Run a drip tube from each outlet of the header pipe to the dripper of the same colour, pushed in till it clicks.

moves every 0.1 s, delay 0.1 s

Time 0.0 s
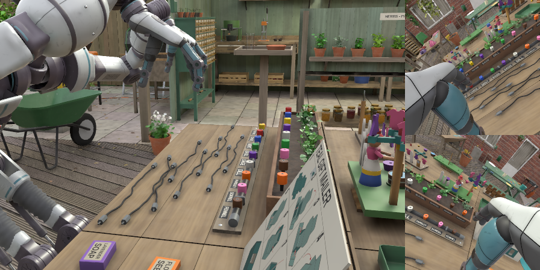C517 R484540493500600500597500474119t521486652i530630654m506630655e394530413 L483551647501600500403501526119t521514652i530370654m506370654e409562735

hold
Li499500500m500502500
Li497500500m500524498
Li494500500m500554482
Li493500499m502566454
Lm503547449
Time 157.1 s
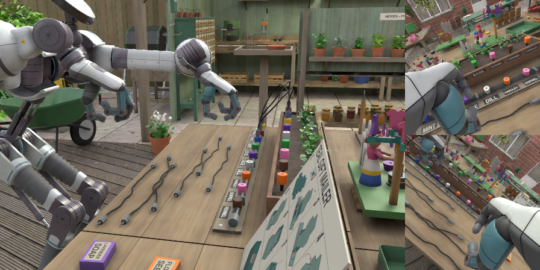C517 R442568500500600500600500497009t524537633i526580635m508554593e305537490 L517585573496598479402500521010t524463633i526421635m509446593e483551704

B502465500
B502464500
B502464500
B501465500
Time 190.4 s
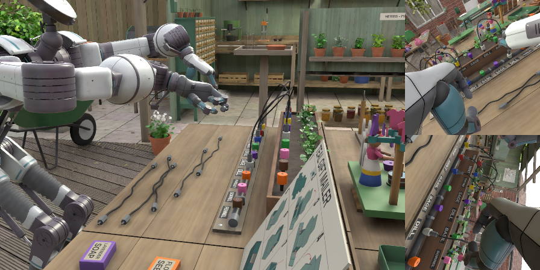C517 R513574561560547436573499568009t524537634i526580636m509554593e412539474 L499577628496599489405499531009t524463633i526421635m508445593e445535753

R466492457516516513500e466492476 L500514440497499500500
R468492458517516512500e465492478 L500515441497499500500
R469493458518516512500 L500519443497498501500
R470493457519516511500 L500521443
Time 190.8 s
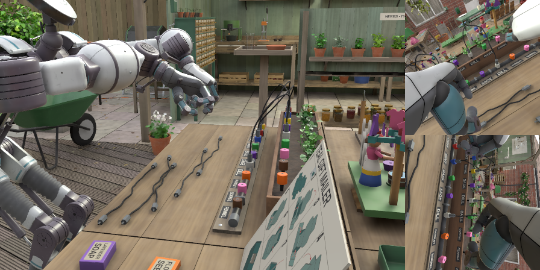C517 R500573545539568438585499553009t524537634i526580636m509554593e401537467 L500583605495599486404500529009t524463633i526421635m508445593e457536738

R470494456520516509500 L501525445497499500500
R470494455520516508500e451500479 L501528446497499500500e521516453
R469494455520515507500e448499481 L500533450498499500500e518517453
R469493454520515506500e445502483 L500537455498499499500e514520457
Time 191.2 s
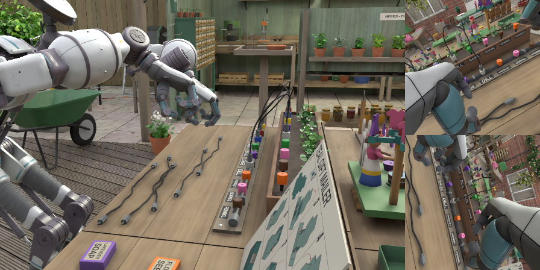C517 R487571527516588455595499532009t524537634i526580636m509554593e382537457 L501594582494598482404499527009t524463633i526421635m508445593e468542717

R469495452520514505500e442505485 L500539465e509523467
R468495451519514504500e439505488 L500535475e505522478
R466496451518513502500e437505491 L500526485499500500500e503515485
R466496452517512501500e437505495 L500517492
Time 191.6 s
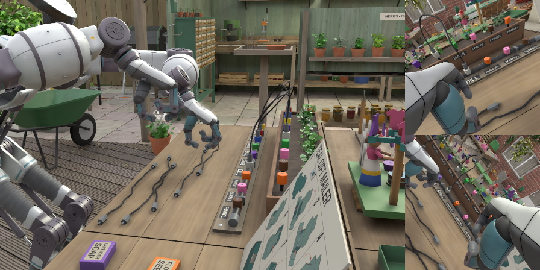C517 R473569507503598479599500512009t524537634i526580636m509554593e357539449 L501610568494598481404500527009t524463633i526421635m508445593e473550702

R469496455514510501500e445504498
R474496462510508501500 L500502500
R482498474506505500500
R489499484504503500500
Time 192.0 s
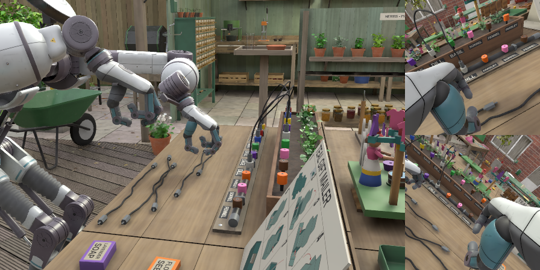C517 R460567489500600499600500498009t524537634i526580636m509554593e330541448 L501612566494598481404500527009t524463633i526421635m508445593e474553700

R495500493
R499500498
hold
hold
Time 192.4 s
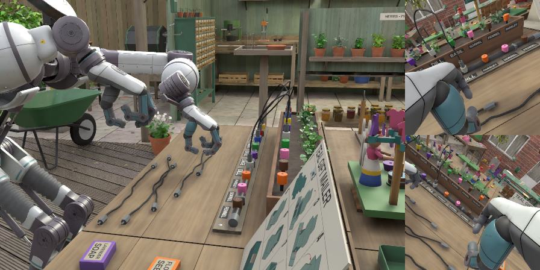C517 R459567487500600500600500497009t524537634i526580636m509554593e328541448 L502613566494598481404500527009t524463633i526421635m508445593e474553700

L499504495
L497510490500499500500
L496518484499498500500
L495523482499498500500
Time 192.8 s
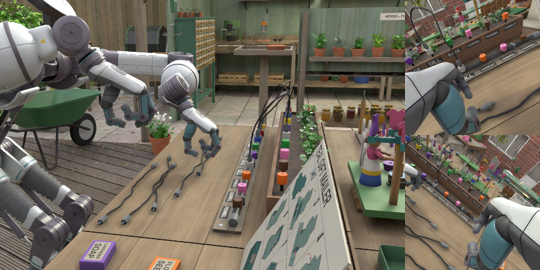C517 R459567487500600500600500497009t524537634i526580636m509554593e328541448 L501615564494598480403500526009t524463633i526421635m508445593e474554698

L496524485
L497521490499499500500e500511489
L499515496
L500510499
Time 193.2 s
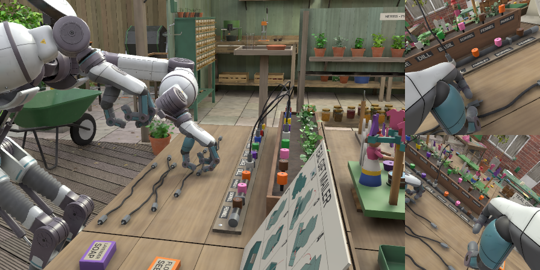C517 R459567487500600500600500497009t524537634i526580636m509554593e328541448 L500625558495598479403500524009t524463633i526421635m508445593e475561691

hold
hold
Li500501500
Lt500497500i501505500
hold
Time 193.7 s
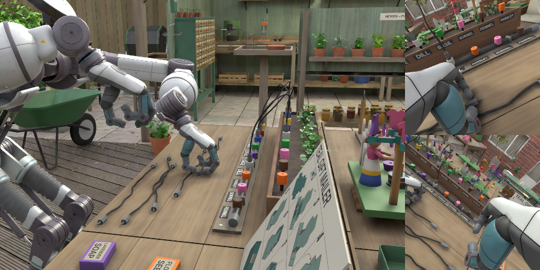C517 R459567487500600500600500497009t524537634i526580636m509554593e328541448 L500626558495598479403500524009t524463633i526421635m508445593e475562691

Lt500497500i500505500
Lt500497500i500505500
Li500505500
Lt500497500i501505500
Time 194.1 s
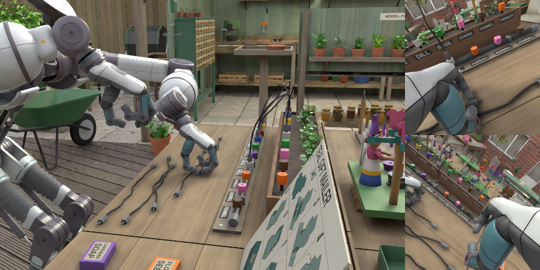C517 R459567487500600500600500497009t524537634i526580636m509554593e328541448 L500626558495598479403500524004t524461633i527427635m508445593e475562691

Lt500496500i500501500
Lt500498500i500502499
Lt500496499i500504498m501500496
hold
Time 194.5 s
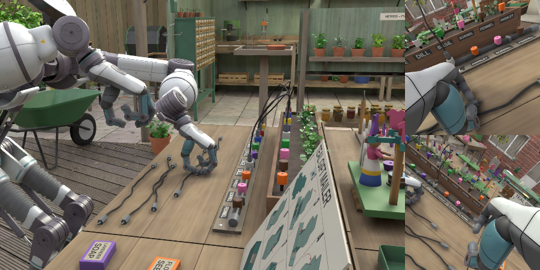C517 R459567487500600500600500497009t524537634i526580636m509554593e328541448 L500626558495598479403500524001t524459633i527430635m508445592e475562691

Li501504498m500500496
Lm500500496
Lm500500496
Lm500500496
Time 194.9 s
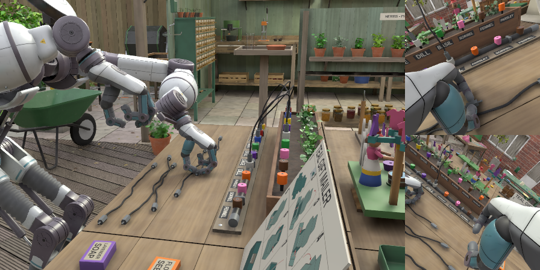C517 R459567487500600500600500497009t524537634i526580636m509554593e328541448 L500626558495598479403500524001t524459633i527430635m509445587e475562691

Lm500500497
Lm500501500
Lm500500503
L500499500m500500504
L500495500m500500503
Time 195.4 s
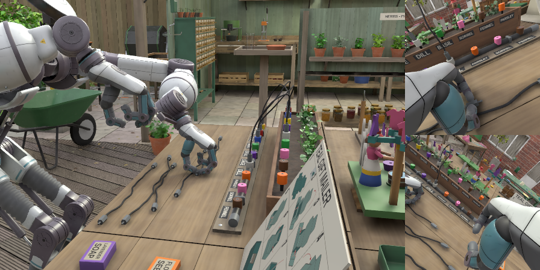C517 R459567487500600500600500497009t524537634i526580636m509554593e328541448 L500626558495598479403500524000t524459633i528430635m509446585e475562691

L500489500t500496498m500500502
L500485500t501495498i501505498
L500484500
L500485500e502488499
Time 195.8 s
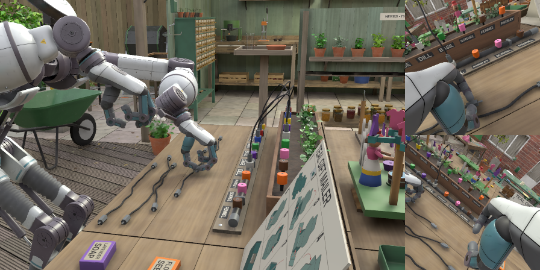C517 R459567487500600500600500497009t524537634i526580636m509554593e328541448 L500622558495598479403500524000t524459633i528430635m509446588e475560692

L500488500t501493497i501506497e501491499
L500492500e501493499
L500497500t501492497i501507496m500500499e500498499
hold
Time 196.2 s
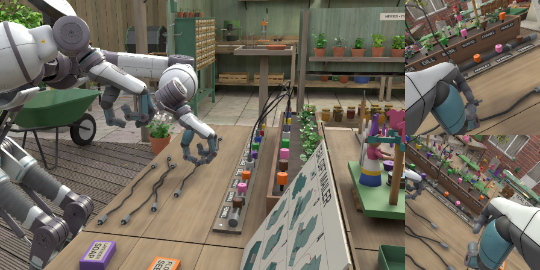C517 R459567487500600500600500497009t524537634i526580636m509554593e328541448 L500617558495598479403500524000t524458633i528430635m509446588e475556692

Lt501492497i501509496
R500501500
Lt501491496i502510495
Lt501489496i502511494m500500499
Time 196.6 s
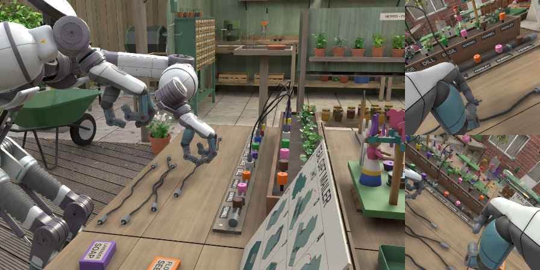C517 R459568487500600500600500497009t524537634i526580636m509554593e328541448 L500617558495598479403500524000t524458633i527431636m509446587e475557692

L500496500501500500500
L500490501502501499500t501488495i502512493
L501482501506504498500
L503473502512507496500t501488494i503513492m500500499
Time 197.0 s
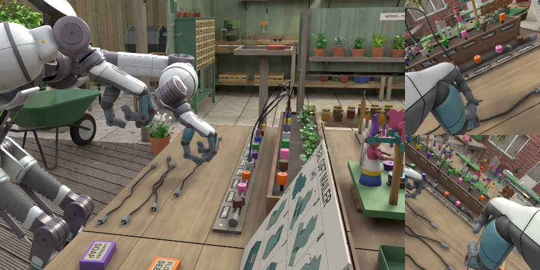C517 R459568487500600500600500497009t524537634i526580636m509554593e328541448 L500614558495598481403500525000t524457633i527431636m509446586e476553691

L506468502517510494500e504459480
L509470502519511493500t501487494i503514492e503457478
L512474503520511492500e501462477
L514479505520512491500t501486493i500515490m500500499e499466480
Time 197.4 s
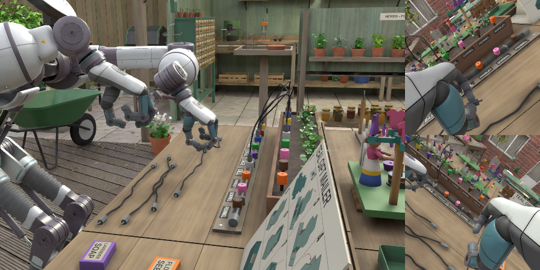C517 R459568487500600500600500497009t524537634i526580636m509554593e328541448 L503602560503600506408500539000t524457633i531431636m509446586e477537682

L516483505519512489500t502485492e498469483
L518487505518512488500t502484492i498515490m500500498
L519491505518512488500
L520494506517512487500t504483491i499516490m500500498
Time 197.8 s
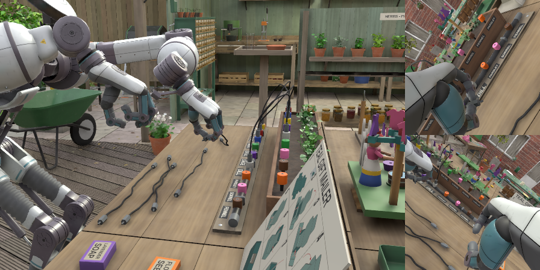C517 R459568487500600500600500497009t524537634i526580636m509554593e328541448 L509596563518594528415500553000t523458634i532432636m509445584e476528677

L519497506516512486500t504485493i502515491m500499497e497483487
L519499507516512486500t504484492i503516490e497484489
L519500507515512485500t503485493i503515491m500499497e497486490
L520502507514512484500i503515490
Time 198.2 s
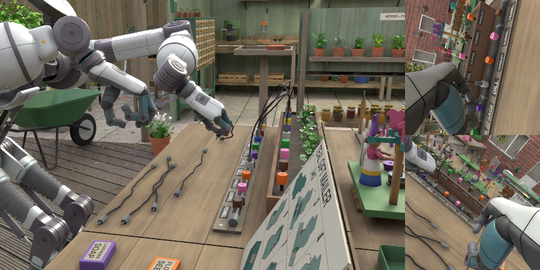C517 R459568487500600500600500497009t524537634i526580636m509554593e328541448 L519593567542579546426500567000t523457634i527431637m509445581e475521672

L521503508514512483500m500500498
L522505509513512483500t503486493
L523506509512512483500
L525508510511512482500t504484492i504516489e500499501
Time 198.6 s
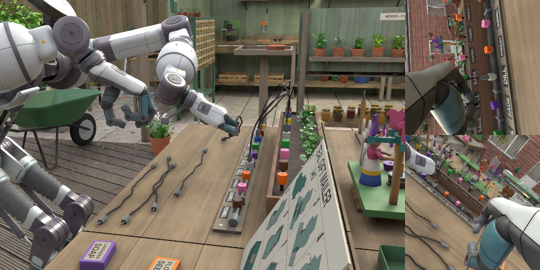C517 R459568487500600500600500497009t524537634i526580636m509554593e328541448 L530593571569552550441501580000t523458634i527431637m509444579e475518670

Re500500500 L526512510510512482500e500502500
L527516509509511483500t504481490i504519487e503511504
L524522508507509487500t504478488i505521485e506529511
Re500500500 L521521506503505492500t504477487i505522484e505530510
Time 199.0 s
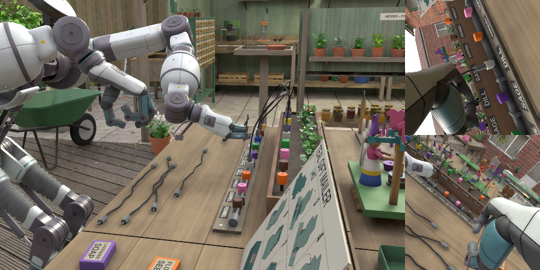C517 R459568487500600500600500497009t524537634i526580636m509554593e328542448 L542598575586525544455501589000t524457634i527431637m509444579e476523672

L513521504501502497500t504477487i505523483m500500501
L508511502
L501511501t504476486
Lt505475486i506524482
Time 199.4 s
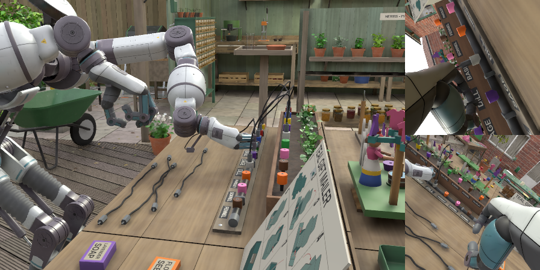C517 R459568487500600500600500497009t524537634i526580636m509554593e328541448 L547604577589520542457501590000t524457634i527431637m509444579e477529673

L501501500t504479489i504521485m500500499
Lt504483491i504518488m500499498
Lt503486493i503515490
hold
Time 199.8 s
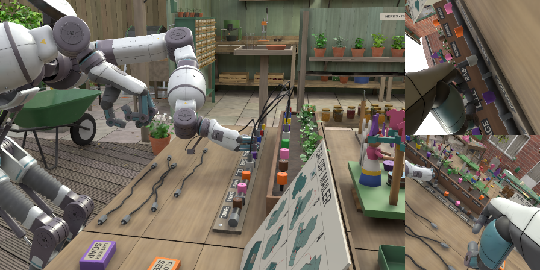C517 R459568487500600500600500497009t524537634i526580636m509554593e328541448 L548605577589520542457501590000t524457634i527431637m509444578e477530673

hold
hold
hold
hold
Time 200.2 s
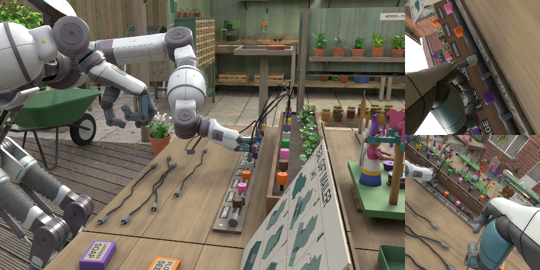C517 R459568487500600500600500497009t524537634i526580636m509554593e328541448 L548605577589520542457501590000t524457634i530431636m509443578e477530673

hold
hold
hold
hold
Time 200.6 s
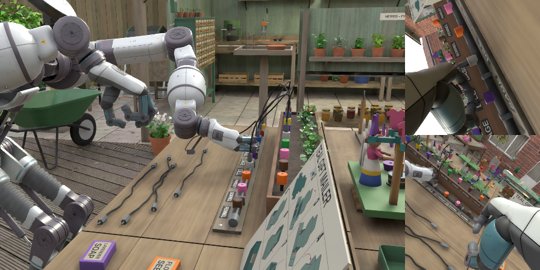C517 R459568487500600500600500497009t524537634i526580636m509554593e328541448 L548605577589520542457501590000t524457634i530431636m509443578e477530673

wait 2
L500501500
L501502500
L500503500
L499503500
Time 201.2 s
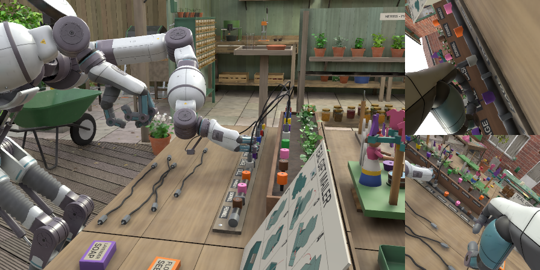C517 R459568487500600500600500497009t524537634i526580636m509554593e328541448 L548606577589520542457501590000t524457634i530431636m509443578e477530673

L497502500
L495502500t504483492i501518488m500501501
L494501500
L494501500t504483491
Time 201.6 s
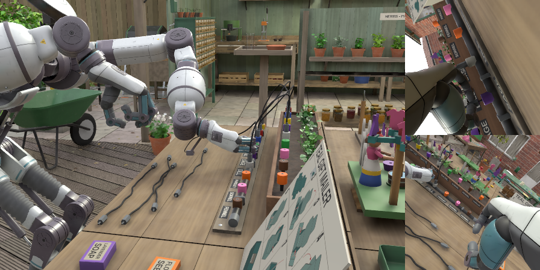C517 R459568487500600500600500497009t524537634i526580636m509554593e328541448 L547606577589520542457501590000t524457634i529431636m509444578e477531673

Lt504480489i503520486
L498501500t505477487i505523483
L500502500t505474485i505525481
L502503500t505472483i506527479
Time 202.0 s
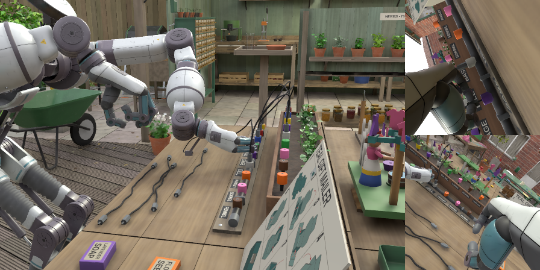C517 R459568487500600500600500497009t524537634i526580636m509554593e328541448 L546606577589520542457501590000t524457634i528431637m509444578e477531673

L502504499t506470482i507528478
L501504499
L500505500
L501505500
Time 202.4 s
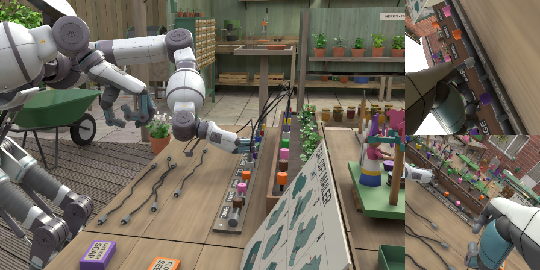C517 R459567487500600500600500497009t524537634i526580636m509554593e328541448 L546608577589520542457501590000t524457634i527431637m509444578e477532673

hold
hold
hold
hold
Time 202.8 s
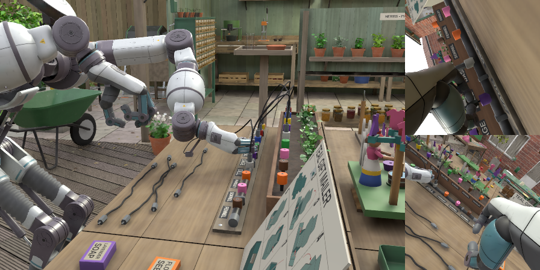C517 R459567487500600500600500497009t524537634i526580636m509554593e328541448 L546608577589520542457501590000t524457634i527431637m509444578e477532673

hold
L500503501t503481490i504518487e500499499
L500502501t501497498i501504498e500498499
L500501502t500501500i500499500e500498500
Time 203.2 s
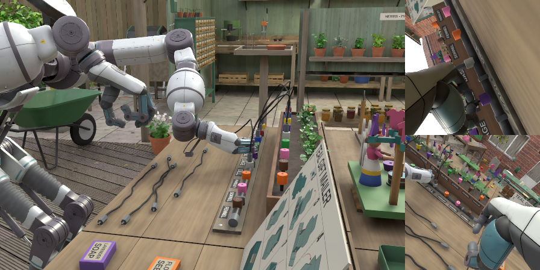C517 R459567487500600500600500497009t524537634i526580636m509554593e328541448 L546608577589520542457501590000t524457634i527431637m509444578e477532673

L499499502t500501500
L500493502501500500500t500501500i500499500
L501488502t500502500i500499500
L503487502t500505500i499496500
